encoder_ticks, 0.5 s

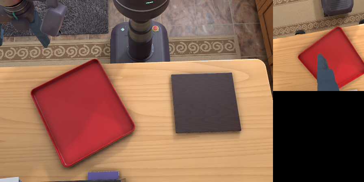R joints 25 10 10 18 -18 25 -31, 456 -326 288, 0 0 -100, 0 100 0, 116. Torso joints 306. Camera 854 -54 986, -31 1 -95, 4 100 0
2338,2166,2161,2255,1848,2332,1691,116,306

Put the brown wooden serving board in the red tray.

2310,2134,2122,2328,1844,2246,1731,102,306
